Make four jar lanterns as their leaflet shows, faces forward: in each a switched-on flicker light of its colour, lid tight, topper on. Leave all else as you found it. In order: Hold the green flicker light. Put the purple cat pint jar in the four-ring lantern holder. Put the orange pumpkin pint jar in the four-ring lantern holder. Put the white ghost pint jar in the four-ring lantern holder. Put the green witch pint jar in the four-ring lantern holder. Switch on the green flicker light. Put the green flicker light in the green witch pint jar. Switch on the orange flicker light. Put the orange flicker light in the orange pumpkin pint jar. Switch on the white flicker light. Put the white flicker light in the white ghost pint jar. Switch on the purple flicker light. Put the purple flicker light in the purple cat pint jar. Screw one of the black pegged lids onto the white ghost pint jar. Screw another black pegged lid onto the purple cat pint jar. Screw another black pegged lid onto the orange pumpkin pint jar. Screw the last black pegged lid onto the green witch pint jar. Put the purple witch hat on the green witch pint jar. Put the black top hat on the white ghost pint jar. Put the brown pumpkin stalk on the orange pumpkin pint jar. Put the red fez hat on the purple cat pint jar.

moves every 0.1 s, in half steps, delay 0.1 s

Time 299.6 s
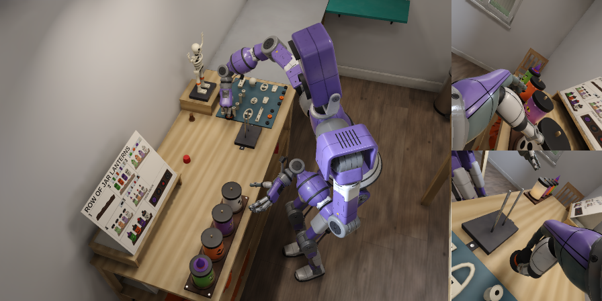C550 R482863619500600501490501401016t516525624i516567625m506545563r490542556e538773627 L504847478407537506507500600096t515509624i521397625m504397625r488397621e590841439

hold
hold
hold
R495494490500502500500
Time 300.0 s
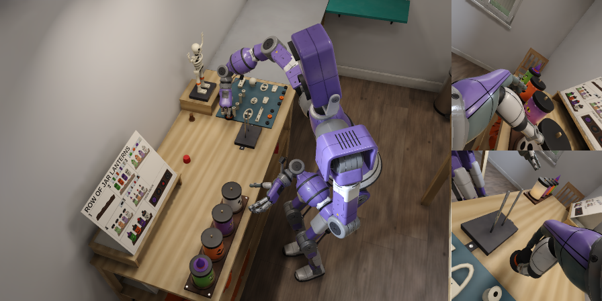C550 R482863618500600501490501401016t516525624i516567625m506545563r490542556e538773627 L504847477407537506507500600096t515509624i521397625m504397625r488397621e590841439

R491486473500504500500
R483472446500506500500
R476460426500510500500
R467448405500512500500
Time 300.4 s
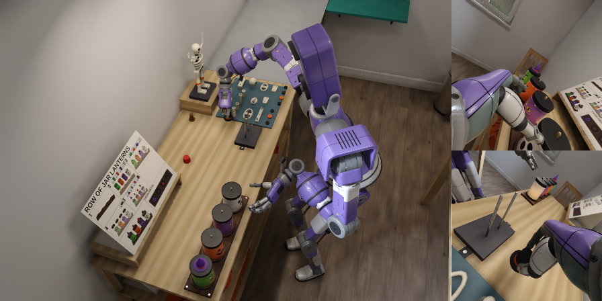C550 R481861613500600501487501401016t516525624i516567625m506545563r490542556e539772628 L504847477407537506507500600096t515509624i521397625m504397625r488397621e590841439

R463442391500514500500
R463440382500514500500
R467444382500516500500
R478456382498516499500
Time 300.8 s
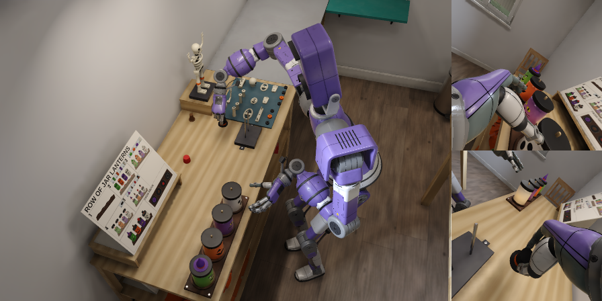C550 R473849591500600502478502402016t516525624i516567625m506545563r490542556e540770628 L504847477407537506507500600096t515509624i521397625m504397625r488397621e590841439

R489466375497516501500
R504480370500516500500
R514488368500516500500
R518494367498516499500e449508476
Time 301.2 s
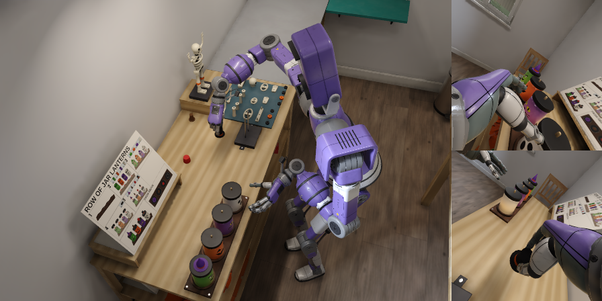C550 R471842569500600502469502405016t516525624i516567625m506545563r490542556e535771626 L504847477407537506507500600096t515509624i521397625m504397625r488397621e590841439

R520496368497516501500
R521494366499516502500
R523496365500516500500
R520496368500516500500
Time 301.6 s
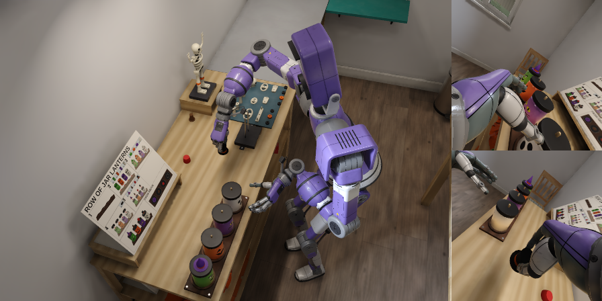C550 R475841542500600502459502409016t516525624i516567625m506545563r490542556e523774620 L504847477407537506507500600096t515509624i521397625m504397625r488397621e590841439

R521498366498516499500e415530421
R519496370498516499500e418530409
R518496374500514500500e424532399
R517496393500512500500e441530406
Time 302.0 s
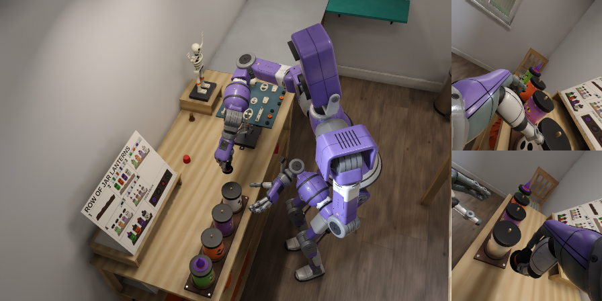C550 R480840511501600502448502415016t516525624i516567625m506545563r490542556e506780604 L504847477407537506507500600096t515509624i521397625m504397625r488396621e590841439

R513498417499510502500e460522422
R507498449499506502500
R504498474
R501502492500502500500
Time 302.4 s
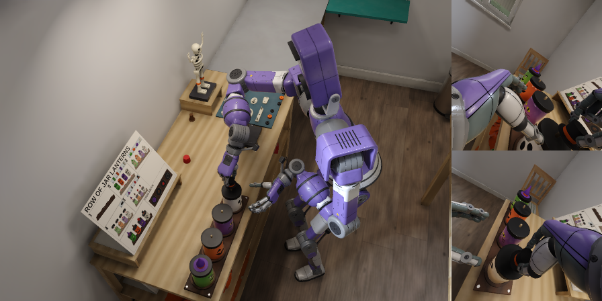C550 R482840493501600502442502418016t516525624i516567625m506545563r490542556e496784587 L504847477407537506507500600096t515509624i521397625m504397625r488396621e590841439

R501500498
hold
hold
R500502500
R501506498
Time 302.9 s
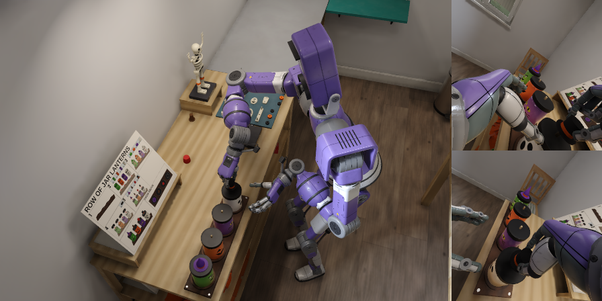C550 R483840491501600502441502419016t516525624i516567625m506545563r490542556e496785586 L504847477407537506507500600096t515509624i521397625m504397625r488397621e590841439

R503510499498500499500
R503512499
R501514498
R501516498499500502500
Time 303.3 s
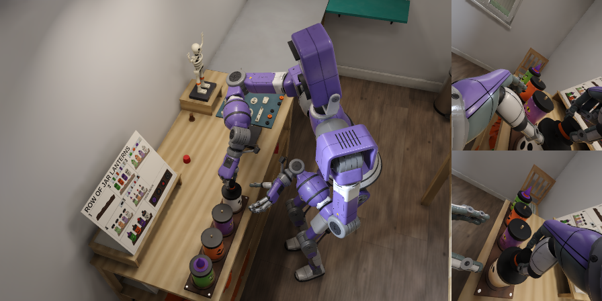C550 R483841491501600501442502419016t516525624i516567625m506545563r490542556e496786586 L504847477407537506507500600096t515509624i521397625m504397625r488397621e590841439

R500518500
R500520500
R500516500
R500510500t501510498i501490498r500501500
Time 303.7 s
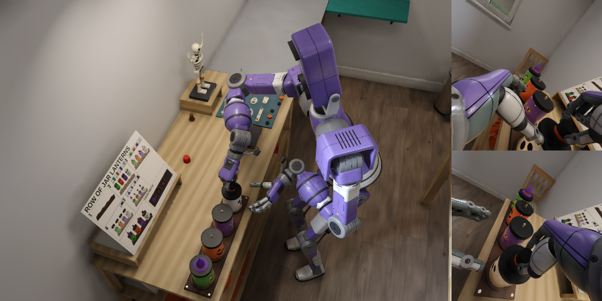C550 R483845491500600501442501419016t516525624i516567625m506545563r490542556e497788586 L504847477407537506507500600096t515509624i521397625m504397625r488397621e590841439

R500504500t500503499i500497499r500501500
Rt500499500i500501500r500499500
Rt500499500i500501500r500499500
Rt500498500i500502500
Rt500498500i500502500
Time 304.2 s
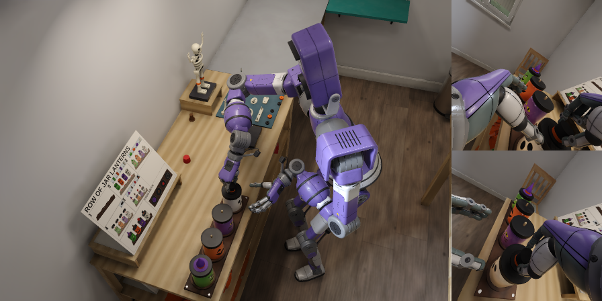C550 R483846491500600501442501419019t516523624i516569625m506545563r490542556e497789586 L504847477407537506507500600096t515509624i521397625m504397625r488397621e590841439

Rt500495500i500506500m500500502r500500502
Rt500493500i500508500m500499505r500499505
Rm500500506r500498506
Rm500500506r500498506
Rm500500505r500499505
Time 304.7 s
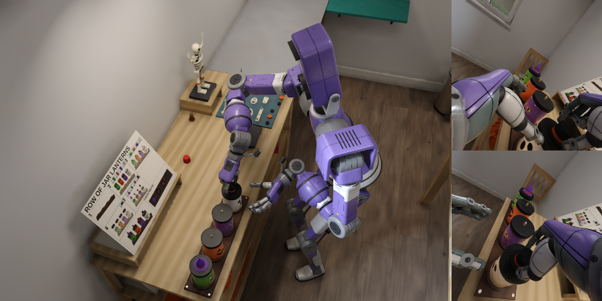C550 R483846491500600501442501419029t515517624i515577625m506544568r490541560e497789586 L504847477407537506507500600096t515509624i521397625m504397625r488397621e590841439

Rm500499504
Rm500499503
hold
Rr500500501
